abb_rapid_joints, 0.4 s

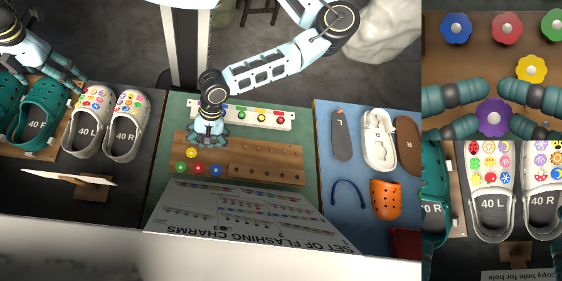R joints 106 51 -92 103 -78 98 142, 465 -211 240, 0 0 -100, 0 100 0, 112, tips 19 -66 131, 19 66 131, -19 66 131, -19 -66 131. L joints 85 50 -102 112 -119 69 -18, 503 182 54, 34 2 -94, 5 -100 0, 4, tips 19 11 106, 19 -10 105, -19 -18 109, -19 22 110. Torso joints 635. Base. Camera 735 189 710, -36 0 -93, -15 99 6
T_ROB_R: MoveAbsJ [105.9,51.2,-92.2,102.9,-78.0,97.6,142.3], vmax, fine, tool0;
T_ROB_R: g_MoveTo 111.7;
T_ROB_R: Set_thumb [18.6,-65.9,131.2];
T_ROB_R: Set_index [18.6,65.7,131.2];
T_ROB_R: Set_middle [-18.6,65.7,131.2];
T_ROB_R: Set_ring [-18.6,-65.7,131.2];
T_ROB_L: MoveAbsJ [84.6,49.9,-102.1,111.6,-119.3,69.0,-18.2], vmax, fine, tool0;
T_ROB_L: g_MoveTo 4.5;
T_ROB_L: Set_thumb [18.6,11.1,106.3];
T_ROB_L: Set_index [18.6,-9.6,105.3];
T_ROB_L: Set_middle [-18.6,-18.0,109.3];
T_ROB_L: Set_ring [-18.6,21.8,109.6];
Set_torso [634.8];
Set_base [0.0,0.0,0.0];

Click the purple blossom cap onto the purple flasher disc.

T_ROB_R: MoveAbsJ [105.7,51.2,-92.3,102.9,-78.1,97.4,142.3], vmax, fine, tool0;
T_ROB_L: MoveAbsJ [84.0,51.9,-104.9,129.3,-126.1,75.7,-2.9], vmax, fine, tool0;
T_ROB_L: g_MoveTo 4.2;
T_ROB_L: Set_thumb [18.6,11.3,105.9];
T_ROB_L: Set_index [18.6,-9.5,105.0];
T_ROB_L: Set_middle [-18.6,-9.6,104.7];
T_ROB_L: Set_ring [-18.6,13.4,105.0];
Set_torso [636.2];
Set_base [0.0,-0.1,0.0];
